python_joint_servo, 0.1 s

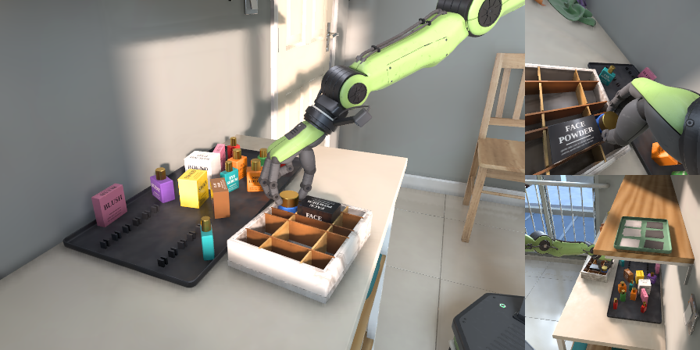R joints 61 12 8 -32 13, 732 -323 854, 3 3 -100, 93 -37 2, 31, tips 15 23 124, 24 69 126, 7 69 125, -10 43 56. Torso joints 763. Base. Camera 1137 182 1189, -51 -75 -41, -82 57 -1
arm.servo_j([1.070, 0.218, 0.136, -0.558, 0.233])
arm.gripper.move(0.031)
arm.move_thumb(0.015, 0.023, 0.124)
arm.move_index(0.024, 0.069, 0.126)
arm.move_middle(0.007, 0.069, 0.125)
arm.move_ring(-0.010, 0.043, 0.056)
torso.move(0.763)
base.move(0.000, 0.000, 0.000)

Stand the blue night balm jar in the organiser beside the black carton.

arm.servo_j([1.018, 0.217, 0.244, -0.616, 0.243])
arm.gripper.move(0.017)
arm.move_thumb(0.015, 0.024, 0.124)
arm.move_index(0.024, 0.068, 0.126)
arm.move_middle(0.007, 0.068, 0.125)
arm.move_ring(-0.010, 0.042, 0.056)
torso.move(0.764)
